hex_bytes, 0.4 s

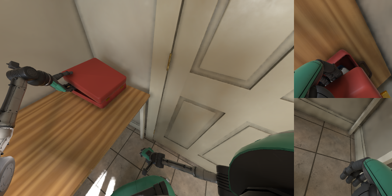R 24 848 182, 0 99 -13, -64 9 76, 59, tips 15 10 124, 21 84 126, 4 84 125, -13 85 121, -27 86 109. L -442 360 494, 32 22 92, 32 -94 11, 60, tips 15 -9 125, 21 -84 126, 4 -84 126, -12 -85 122, -27 -88 109. Base. Head -17 38. Camera 1279, 3 72 70, 100 -4 0

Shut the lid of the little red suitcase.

80080080080080080060B8008008008008008008008008008008008008008008008097928218167D57985E380080080080080080080080080080080080080380D7FC800800800800800
